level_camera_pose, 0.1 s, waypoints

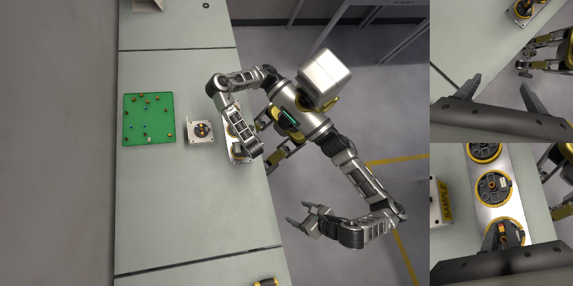R 220 912 333, -6 91 42, 99 0 13, 18. L 404 776 12, -27 91 32, 77 0 64, 84. Base. Camera 953, 10 93 34, 99 -10 0
R555728333494591542599500513018 L601694253473591532577500564084 B500500500

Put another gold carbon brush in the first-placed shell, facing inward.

R555727333495591542599500513018 L601694253474591533578500563084
